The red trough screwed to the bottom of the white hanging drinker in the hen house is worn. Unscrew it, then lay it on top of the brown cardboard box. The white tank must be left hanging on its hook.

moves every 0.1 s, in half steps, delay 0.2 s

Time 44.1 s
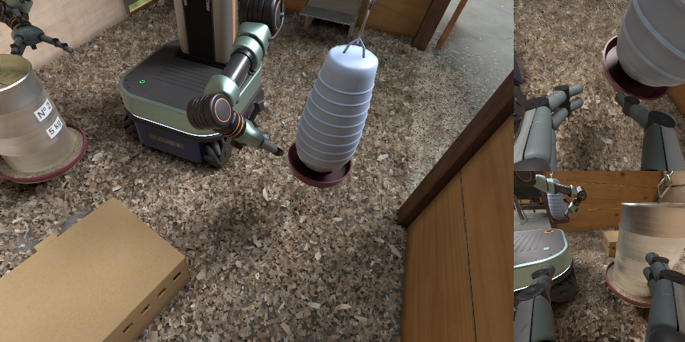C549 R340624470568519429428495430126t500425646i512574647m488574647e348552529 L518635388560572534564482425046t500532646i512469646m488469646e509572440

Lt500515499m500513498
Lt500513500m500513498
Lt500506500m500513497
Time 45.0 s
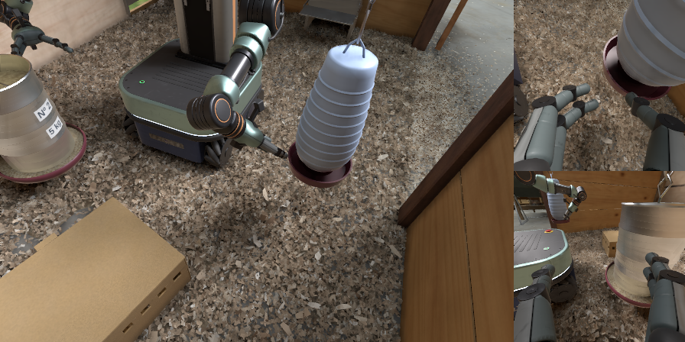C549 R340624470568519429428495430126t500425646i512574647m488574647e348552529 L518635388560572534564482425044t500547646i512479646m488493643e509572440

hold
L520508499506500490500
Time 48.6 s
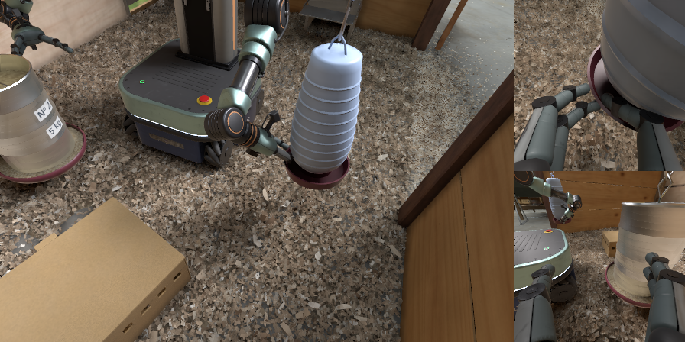C549 R340624470568519429428495430126t500425646i512574647m488574647e348552529 L532643391572565522545480413006t500511640i512479646m488496642e513573449

L519496528499540498500
L519496528499538498500
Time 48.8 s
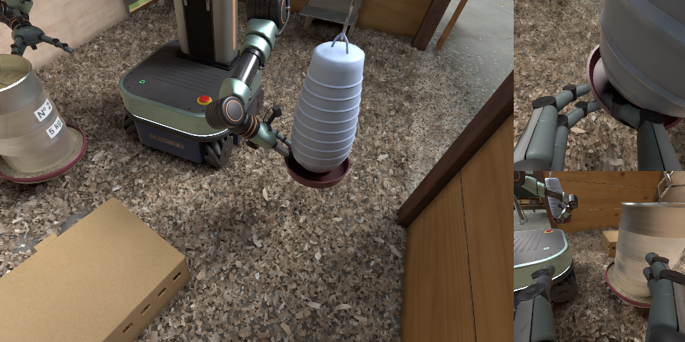C549 R340624470568519429428495430126t500425646i512574647m488574647e348552529 L533643394574565514535480408006t500511640i512479646m488496642e514572454

L520494526497538499500
L523494522497540499500m500509497
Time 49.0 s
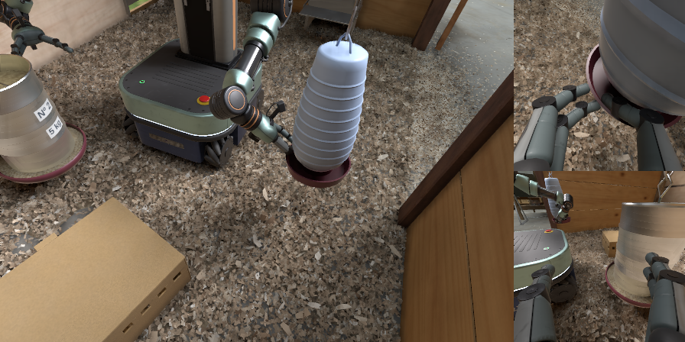C549 R340624470568519429428495430126t500425646i512574647m488574647e348552529 L535643397576565503521480404007t500511641i512479646m488496642e516571462

L523494522497540495500m500511496
L524494519494538492500
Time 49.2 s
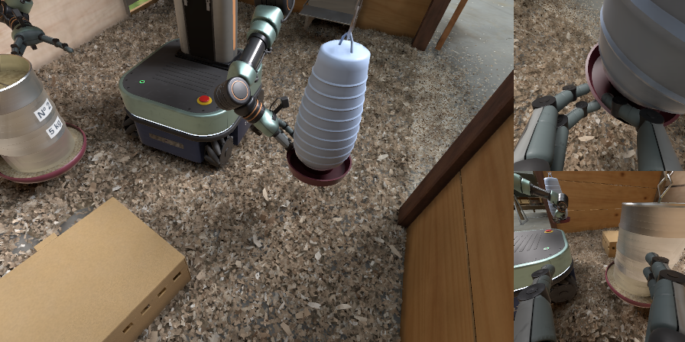C549 R340624470568519429428495430126t500425646i512574647m488574647e348552529 L537642399575565493508480402007t500511641i512479646m488496642e519569470

L523496517492538493500m500512494
L524496517492538493500m500513493
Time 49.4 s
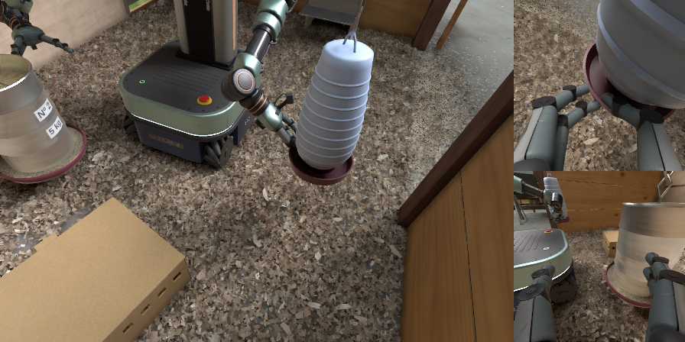C549 R340624470568519429428494430126t500425646i512574647m488574647e348552529 L540642401574564481493479402008t500512641i512479646m488496642e522567477

L526496516494538492500m500514492
L527496513491538491500
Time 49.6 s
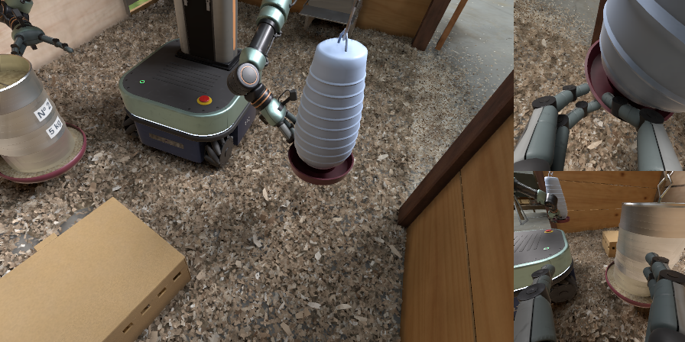C549 R340624470568519429428494430126t500425646i512574647m488574647e348552529 L542641403572562469479477405008t500512641i512479646m488496643e525563483

L528494510491540491500
L527496508491538491500m500508496
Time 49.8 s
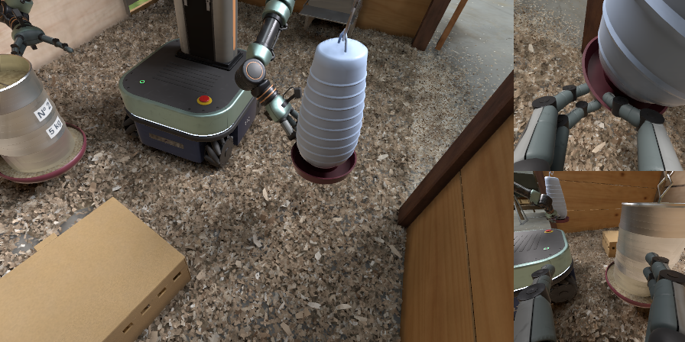C549 R340624470568519429428494430126t500425646i512574647m488574647e348552529 L545641404569559459466476409009t500514642i512479646m488496642e528560488

L528496506491538491500i500503500m500512494
L530498505492540493500i500505500m500513493
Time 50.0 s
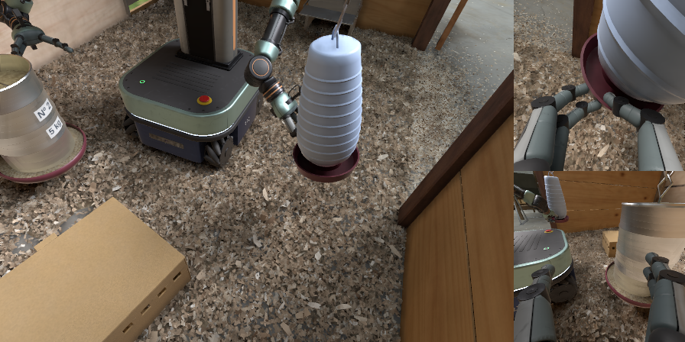C549 R340624470568519429428494430126t500425646i512574647m488574647e348552529 L547640405564556447453475416010t500514642i512477647m488496642e533556491

L530498502494542492500i500508501m500513493
L528502501494542492500i500507502m500513492
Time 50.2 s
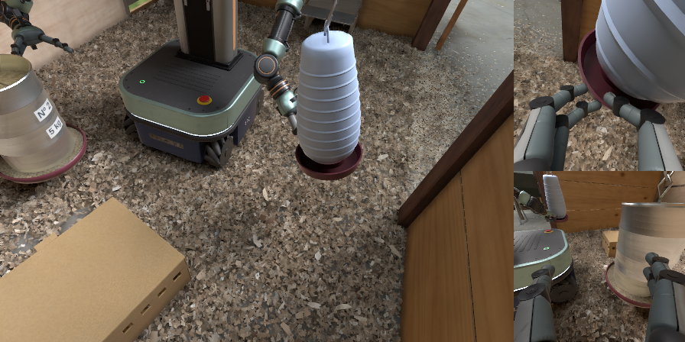C549 R340624470568519429428494430126t500425646i512574647m488574647e348552529 L550640405559552438442474423012t500515643i512476646m488497642e536553493

L529502499495544491500m500512493
L532500497498546492500
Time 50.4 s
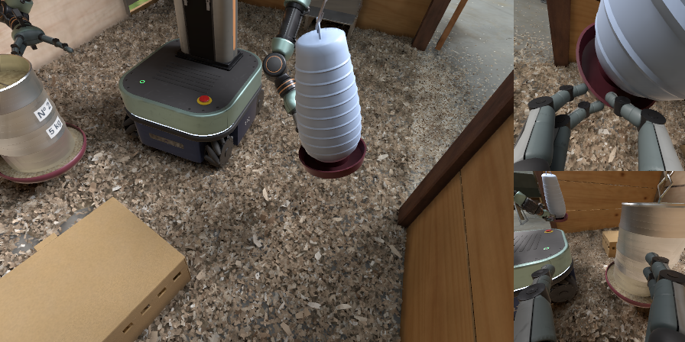C549 R340624470568519429428494430126t500425646i512574647m488574647e348552529 L554640405550548428429474434013t500519644i512475647m488502639e543549493

L530502493501548493500i500510498m500497503
L529502491503548492500i500514496m500494504
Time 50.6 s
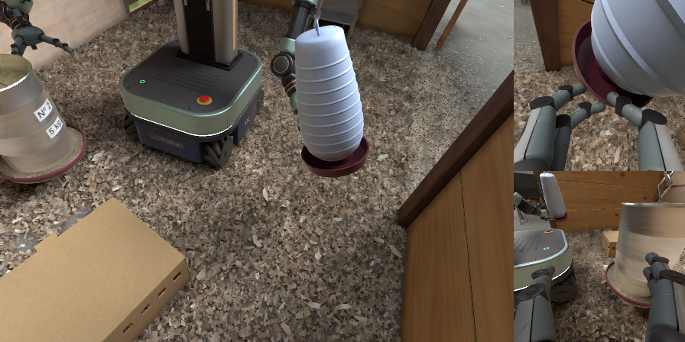C549 R340624470568519429428494430126t500425646i512574647m488574647e348552529 L556640405543546422423475442015t500520644i512473648m488503639e545547493

L531502491502548490500i500516496m500492506
L530502489502550490500m500491506
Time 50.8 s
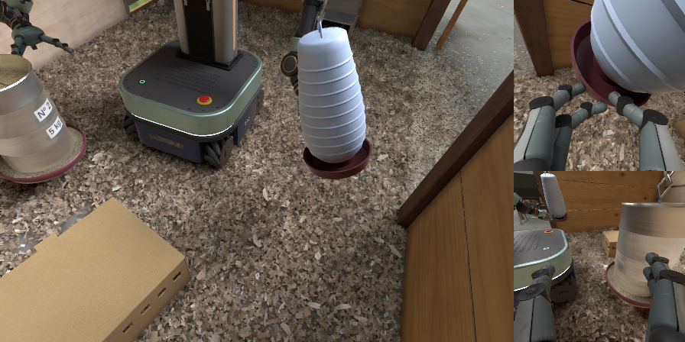C549 R340624470568519429428494430126t500425646i512574647m488574647e348552529 L559640404533545417415476453018t500522645i512471648m488504638e550544491

L528502485503552489500m500490506
L527502483503550489500
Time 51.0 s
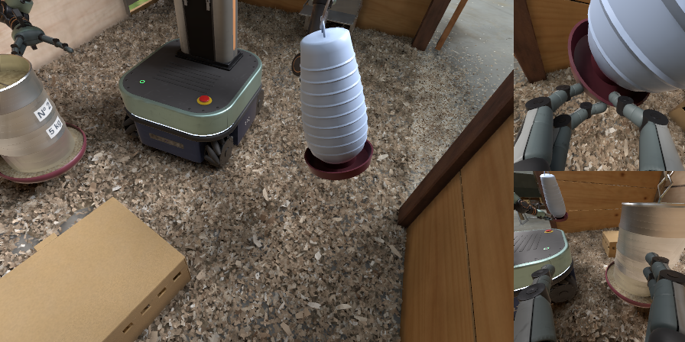C549 R340624470568519429428494430126t500425646i512574647m488574647e348552529 L562639403520545413408478467018t500522645i512471647m488503638e557541487

L524502481504548495500
L523502479507544501500t500487494i501511497m500504501
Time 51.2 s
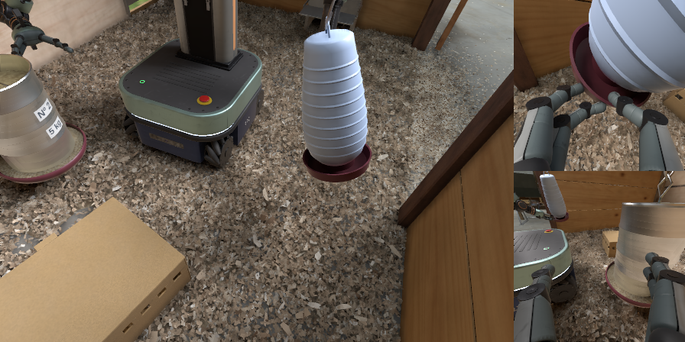C549 R340624470568519429428494430126t500425646i512574647m488574647e348552529 L564640402510546412404480479016t500520644i512472647m488502638e559540485

L520504478510542502500t500490495i501513496m500509498
L517506477512540501500i502514496m500510497
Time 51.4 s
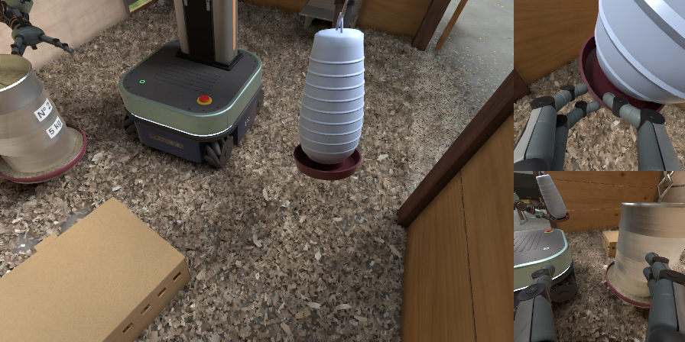C549 R340624470568519429428494430126t500425646i512574647m488574647e348552529 L567640400496548412402481494011t500513641i512476647m488494643e562538480

L516506478513540500500i502513496m500512495
L513506477513538500500t500489495i503512496m500514493
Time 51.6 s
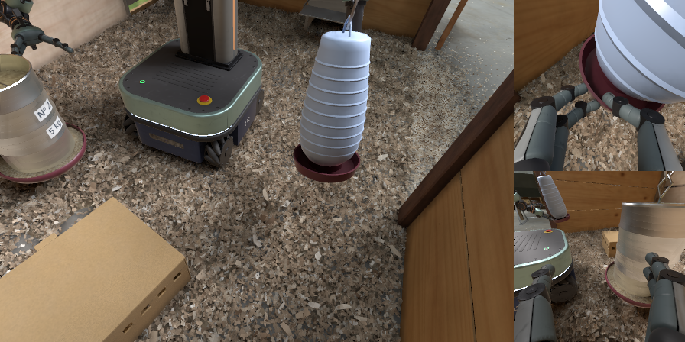C549 R340624470568519429428494430126t500425646i512574647m488574647e348552529 L569641398483551416402480507011t500514642i512477647m488495643e565537475

L512506476512538498500i503512496m500514492
L511506474512538496500
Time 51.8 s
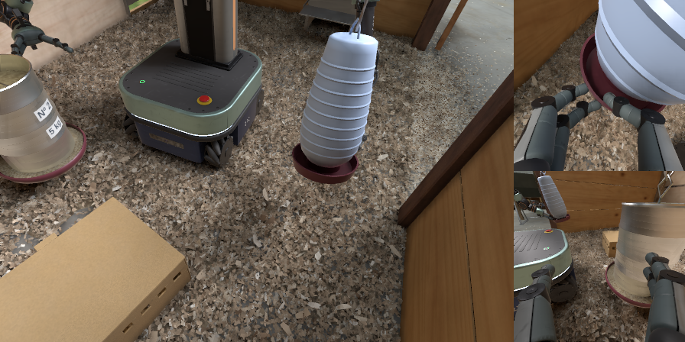C549 R340624470568519429428494430126t500425646i512574647m488574647e348552529 L570641396472556422404480520010t500514642i512478647m488497643e567537470

L510504472507540496500
L507504474501538497500
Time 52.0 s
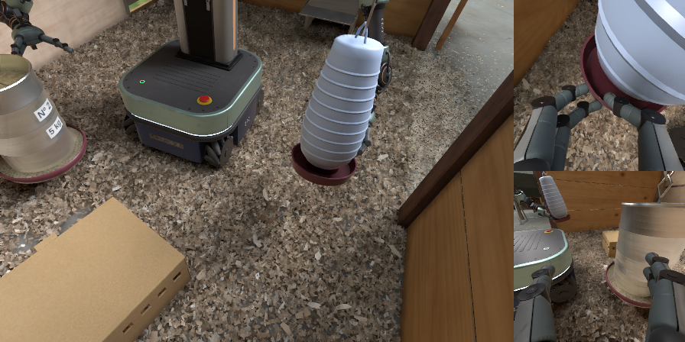C549 R340624470568519429428494430126t500425646i512574647m488574647e348552529 L572642393462560429407479531010t500515642i512478647m488498643e567538464

L502502483499526498500
hold
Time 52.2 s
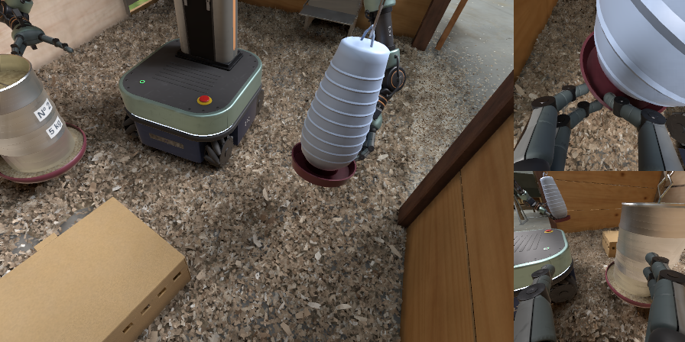C549 R340624470568519429428494430126t500425646i512574647m488574647e348552529 L573642390454562437412479543009t500515642i512478647m488499642e567540458

hold
hold
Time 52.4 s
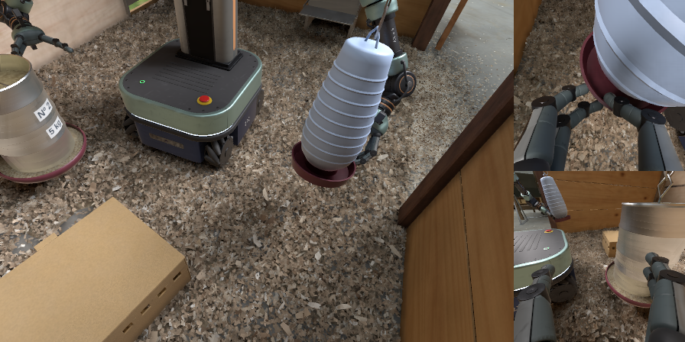C549 R340624470568519429428494430126t500425646i512574647m488574647e348552529 L573642388449563442417480552009t500515642i512478646m488499642e565543453

hold
Lt500506500i500496500m500496503
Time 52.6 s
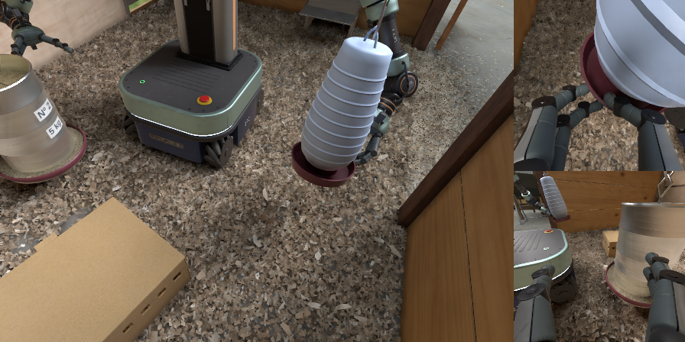C549 R340624470568519429428494430126t500425646i512574647m488574647e348552529 L574642388448563442417480552009t500515642i512479646m488499642e565543452

Lt500514501i500493500m500493505
Lt500514501i500490500m500492505
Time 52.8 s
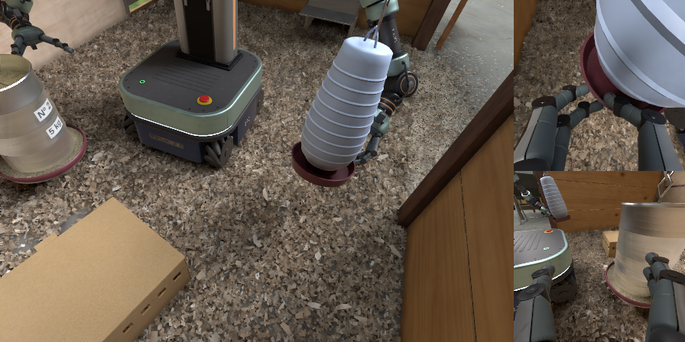C549 R340624470568519429428494430126t500425646i512574647m488574647e348552529 L574642388448563442417480552009t500515642i512479646m488499642e565543452

L495500498t500515500i500491500m500490505
Lt500514499i500499500m500491503
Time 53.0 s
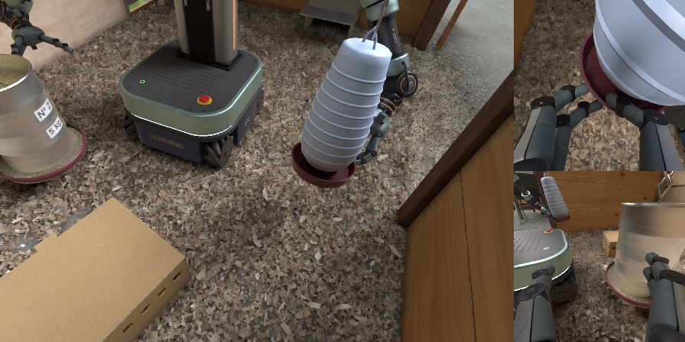C549 R340624470568519429428494430126t500425646i512574647m488574647e348552529 L574642389448563443417480552016t500520642i512476646m488498643e565543452

Lt500513498i500504500m500497500
Lt500507499i500506500m500504497
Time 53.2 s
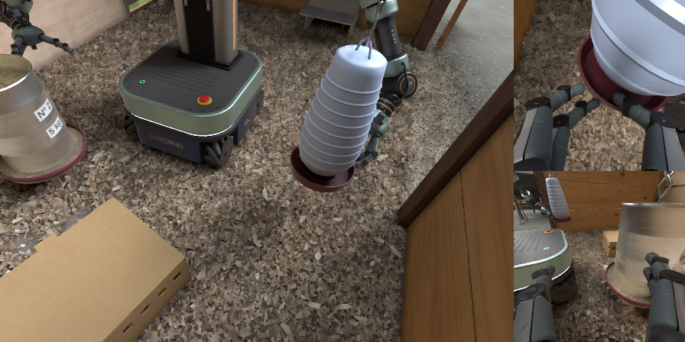C549 R340624470568519429428494430126t500425646i512574647m488574647e348552529 L573643388448563442417480553035t500532643i512469646m488491647e565544452

L497500499t500496501m500507497
Lt500494502m500505498
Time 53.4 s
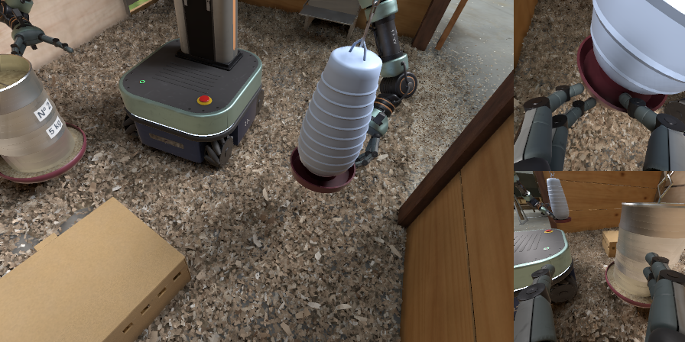C549 R340624470568519429428494430126t500425646i512574647m488574647e348552529 L573643388448563442417480553042t500539642i512471646m488488648e564544452

L500498500t500490503m500504499
Lt500491503m500506499
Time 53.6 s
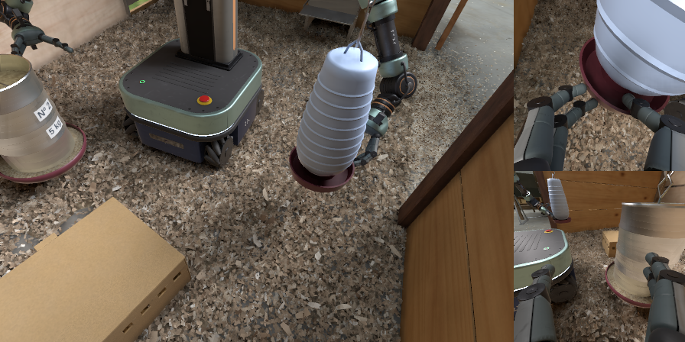C549 R340624470568519429428494430126t500425646i512574647m488574647e348552529 L573643388448563442418480553040t500541642i512474646m488492646e564544452

Lt500490502m500507498
Lt500490501m500507498
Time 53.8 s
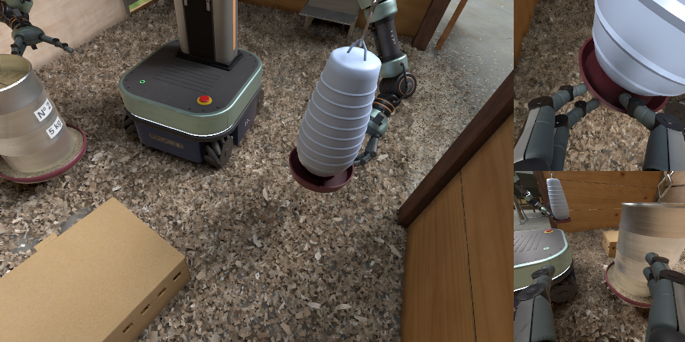C549 R340624470568519429428494430126t500425646i512574647m488574647e348552529 L573643388448563442417480553034t500536644i512475646m488493645e564544452

L501500502500498500500t500493499m500507497
L499500512502488499500t500498497m500507496
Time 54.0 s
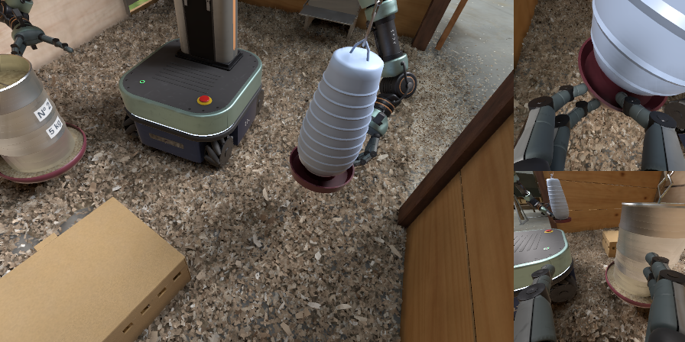C549 R340624470568519429428494430126t500425646i512574647m488574647e348552529 L573643388448563442417480553029t500531646i512475646m488494646e564544452

L497502524504474498500
L492502536504458498500
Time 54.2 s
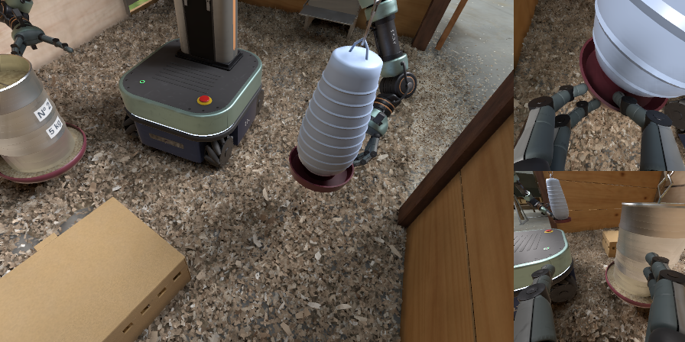C549 R340624470568519429428494430126t500425646i512574647m488574647e348552529 L573643388448563442417480552025t500528646i512475646m488495646e565544452

L486500543502450499500t500510500m500495502
L481502541503450501500t500515500m500490504
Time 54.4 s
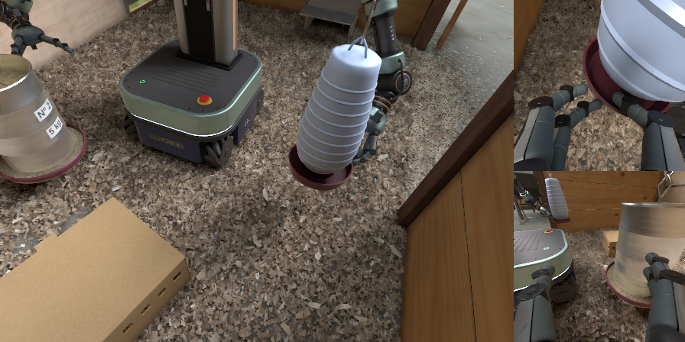C549 R340624470568519429428494430126t500425646i512574647m488574647e348552529 L573643391454564438413480544024t500528644i512475646m488498644e567540458

L480502531500456500500m500494502
L478500523500460500500t500503501
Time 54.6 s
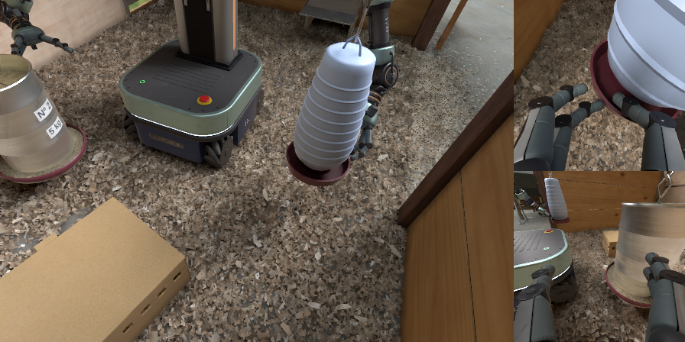C549 R340624470568519429428494430126t500425646i512574647m488574647e348552529 L572643396469565430405480523029t500532644i512475646m488497644e569534468

L477498521500460500500t500497502m500501500
L478498518500462500500
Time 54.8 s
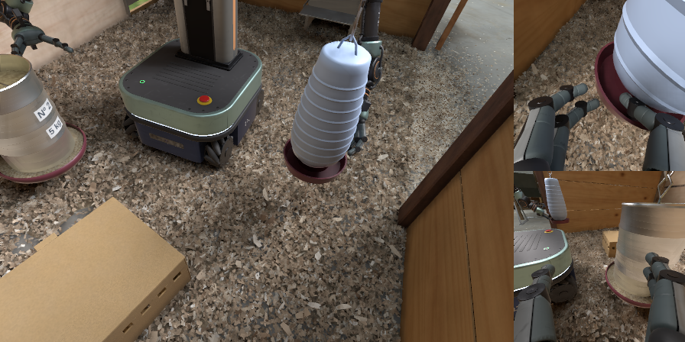C549 R340624470568519429428494430126t500425646i512574647m488574647e348552529 L570644398478565427403480512039t500540644i512475646m488493646e569533470

L480498517500464500500
L477500517500466500500
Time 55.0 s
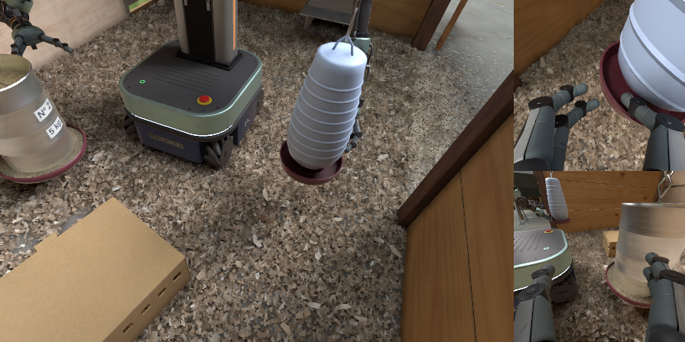C549 R340624470568519429428494430126t500425646i512574647m488574647e348552529 L568643401488565425402480498038t500539644i512475646m488493645e569532475

L475500513500464500500
L474500511500462500500
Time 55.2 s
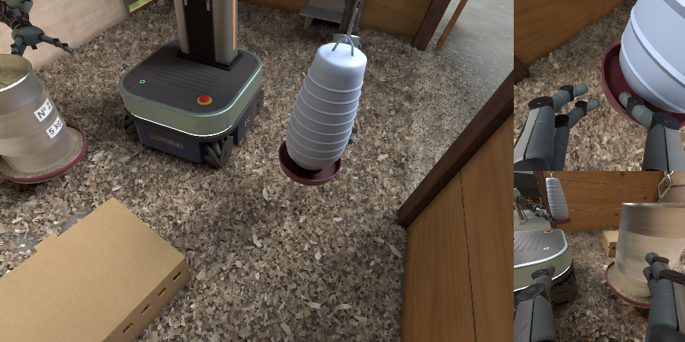C549 R340624470568519429428494430126t500425646i512574647m488574647e348552529 L566643403498565424403480485036t500537645i512475646m488493646e567532478

L468498512500456500500
L461500511499448498500
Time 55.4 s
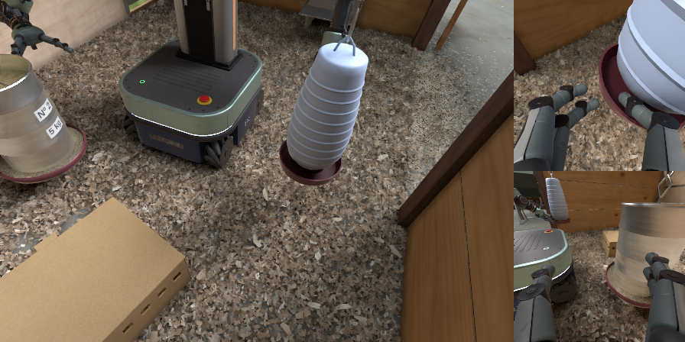C549 R340624470568519429428494430126t500425646i512574647m488574647e348552529 L563643404508565424406479473035t500537645i512475646m488494646e565534482

L455500508502444499500
L453500504502444499500
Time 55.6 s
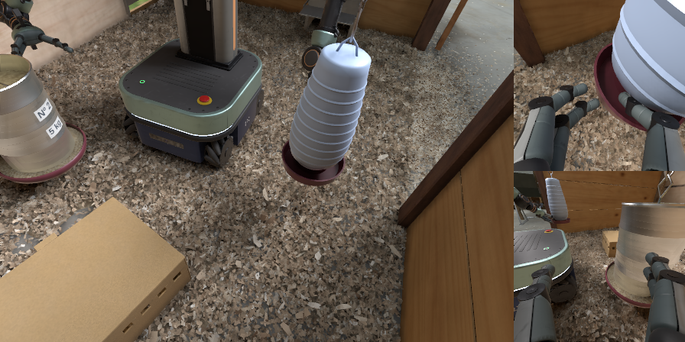C549 R340624470568519429428494430126t500425646i512574647m488574647e348552529 L560643406519565426412479458035t500537645i512475646m488494646e561536486

L452500498500442500500
L453500493500442500500
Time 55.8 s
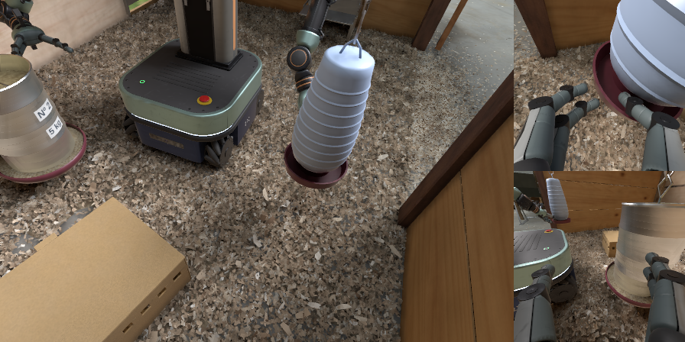C549 R340624470568519429428494430126t500425646i512574647m488574647e348552529 L556643407534565432422479441035t500537645i512475646m488494646e553542490

L455500487501442502500
L456500485503442501500
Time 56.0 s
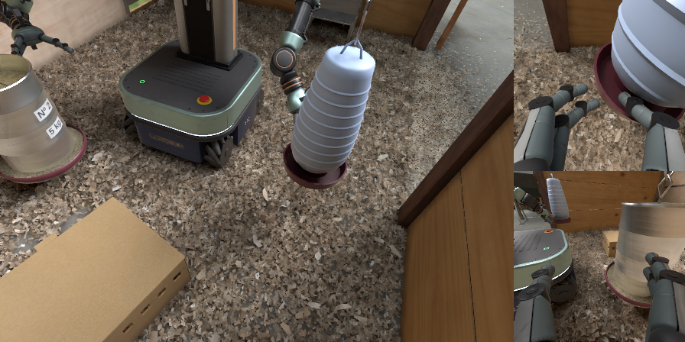C549 R340624470568519429428494430126t500425646i512574647m488574647e348552529 L551643407548565441436479426035t500537645i512475646m488494646e545548492

L457500478502442499500t500501500
L459500474500442500500
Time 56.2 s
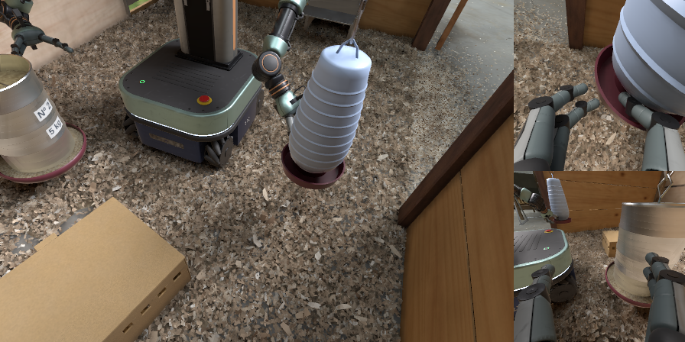C549 R340624470568519429428494430126t500425646i512574647m488574647e348552529 L545643406561565456458479412035t500537645i512475646m488494646e531558488

L464500469500442500500
L466500466500442500500
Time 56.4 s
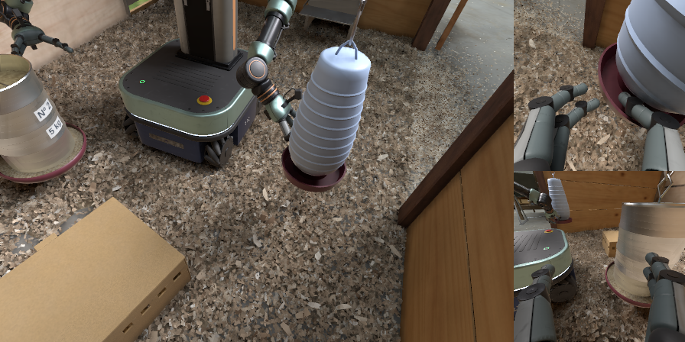C549 R340624470568519429428494430126t500425646i512574647m488574647e348552529 L542643404568565466473480406035t500537645i512475646m488494646e527562485

L472500463502444499500
L477498460502442499500
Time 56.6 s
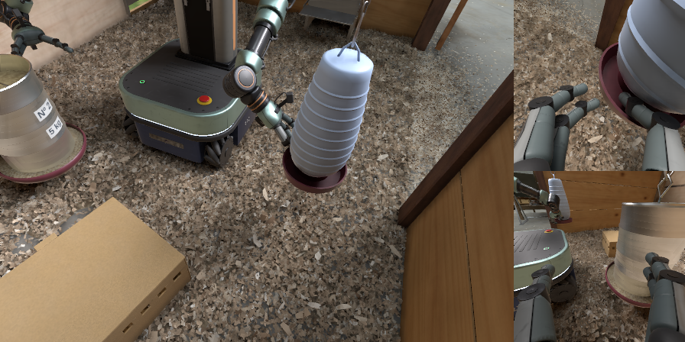C549 R340624470568519429428494430126t500425646i512574647m488574647e348552529 L538643402573565482494479402036t500537645i512475646m488494646e520567477

L481498456500442500500
L483502455500442500500
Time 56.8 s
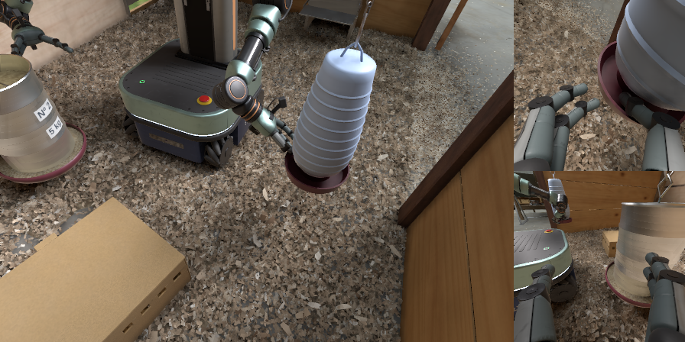C549 R340624470568519429428494430126t500425646i512574647m488574647e348552529 L534643398576565497514480403036t500537645i512475646m488494646e516571467

L490502460500450500500
L494500467500460500500
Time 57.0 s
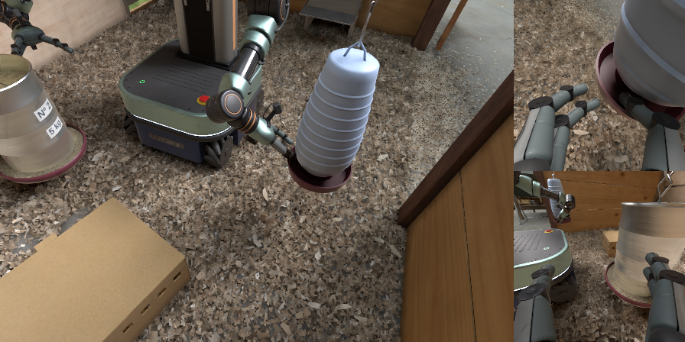C549 R340624470568519429428495430126t500425646i512574647m488574647e348552529 L532643393574565517539480410036t500537645i512475646m488494646e512573448

L499500480500476500500
hold
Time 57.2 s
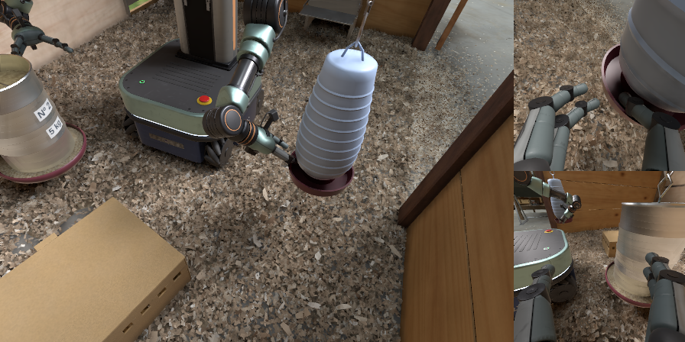C549 R340624470568519429428495430126t500425646i512574647m488574647e348552529 L530644390571565528551480417036t500537645i512475646m488494646e511572442

hold
hold
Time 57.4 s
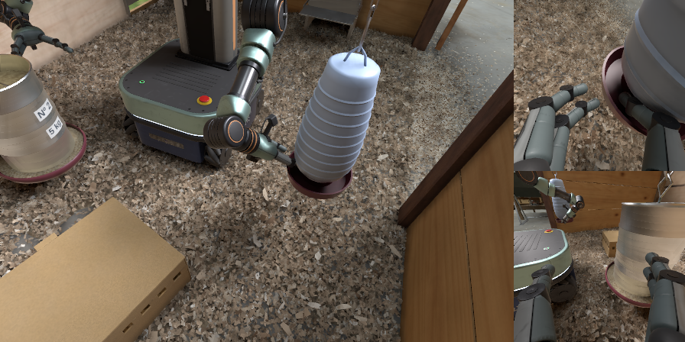C549 R340624470568519429428495430126t500425646i512574647m488574647e348552529 L530644388568565535559480422036t500537645i512475646m488494646e510571436

hold
hold
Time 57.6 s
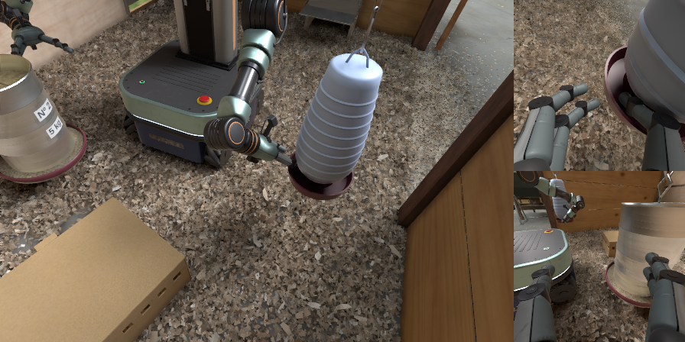C549 R340624470568519429428495430126t500425646i512574647m488574647e348552529 L530644388568565535560480423036t500537645i512475646m488494646e511571436

hold
Lt500486501i500507502m500508495
